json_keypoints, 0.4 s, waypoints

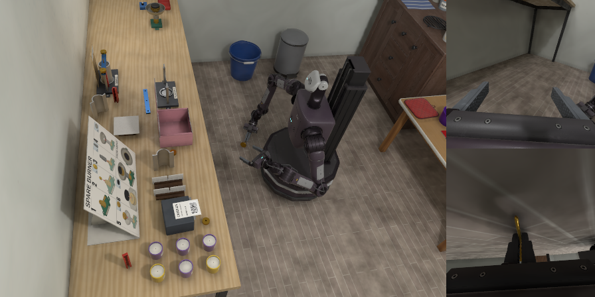R 313 -333 16, 35 68 -65, -88 47 1, 3. L 419 159 467, 67 -71 -22, -72 -69 2, 110. Base. Camera 796 1467 2105, -11 -63 -77, -99 7 9
{"right": {"points": [270.7, -413.9, 93.6, 323.6, -338.3, 16.0, 302.9, -327.3, 16.2]}, "left": {"points": [338.5, 243.7, 493.0, 372.0, 113.7, 468.3, 466.1, 203.4, 466.0]}, "base": [0.0, 0.0, 0.000]}

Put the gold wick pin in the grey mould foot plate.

{"right": {"points": [272.4, -407.7, 151.0, 324.8, -340.1, 66.2, 308.8, -328.3, 68.0]}, "left": {"points": [338.4, 243.7, 493.1, 371.9, 113.7, 468.5, 466.0, 203.4, 466.2]}, "base": [0.1, 0.2, 0.000]}
